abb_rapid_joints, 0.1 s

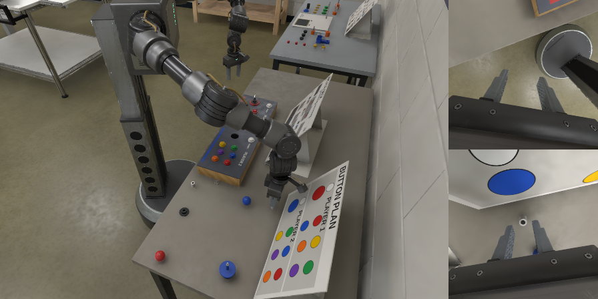R joints 76 53 -110 53 -60 11 119, 512 -600 54, -1 0 -100, -42 -91 0, 33. L joints 86 26 -112 120 -71 -15 125, 402 180 117, 0 0 -100, -84 -54 0, 52. Torso joints 882. Base. Camera 317 -1189 907, 1 71 -70, 100 -3 -1
T_ROB_R: MoveAbsJ [76.3,53.5,-110.4,53.3,-59.9,11.3,119.2], vmax, fine, tool0;
T_ROB_R: g_MoveTo 32.5;
T_ROB_L: MoveAbsJ [86.1,25.6,-112.2,120.3,-71.0,-15.0,125.4], vmax, fine, tool0;
T_ROB_L: g_MoveTo 52.0;
Set_torso [882.2];
Set_base [0.0,0.0,0.0];

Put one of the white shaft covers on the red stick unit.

T_ROB_R: MoveAbsJ [76.2,53.8,-110.2,53.8,-59.5,10.9,119.1], vmax, fine, tool0;
T_ROB_L: MoveAbsJ [86.1,25.5,-112.2,120.3,-71.0,-15.0,125.4], vmax, fine, tool0;
Set_base [0.1,0.0,0.0];
